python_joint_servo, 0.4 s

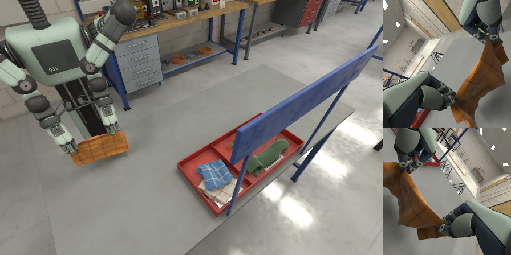R joints 137 1 25 126 20 23 4, 466 -92 171, 0 0 -100, 99 17 0, 0, tips 12 30 106, 18 42 106, 3 44 106, -11 39 102. L joints 122 14 51 122 51 25 3, 465 60 171, 0 0 -100, -99 14 0, 0, tips 13 -34 105, 20 -43 106, 6 -42 105, -11 -38 103. Torso joints 835. Base. Camera 1115 25 770, -58 39 -72, 57 82 -1
right.servo_j([2.394, 0.021, 0.434, 2.191, 0.356, 0.405, 0.067])
right.gripper.move(0.000)
right.move_thumb(0.012, 0.030, 0.106)
right.move_index(0.018, 0.042, 0.106)
right.move_middle(0.003, 0.044, 0.106)
right.move_ring(-0.011, 0.039, 0.102)
left.servo_j([2.126, 0.248, 0.884, 2.125, 0.882, 0.443, 0.049])
left.gripper.move(0.000)
left.move_thumb(0.013, -0.034, 0.105)
left.move_index(0.020, -0.043, 0.106)
left.move_middle(0.006, -0.042, 0.105)
left.move_ring(-0.011, -0.038, 0.103)
torso.move(0.835)
base.move(0.000, 0.000, 0.000)

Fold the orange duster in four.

right.servo_j([2.581, 0.038, 0.532, 2.210, 0.427, 0.221, 0.126])
right.move_thumb(0.016, 0.066, 0.089)
right.move_index(0.016, 0.023, 0.097)
right.move_middle(0.004, 0.033, 0.101)
right.move_ring(-0.010, 0.038, 0.102)
left.servo_j([2.294, 0.349, 0.936, 2.184, 0.921, 0.285, 0.023])
left.move_thumb(0.017, -0.063, 0.090)
left.move_index(0.016, -0.026, 0.098)
left.move_middle(0.004, -0.033, 0.100)
left.move_ring(-0.011, -0.039, 0.103)
torso.move(0.836)
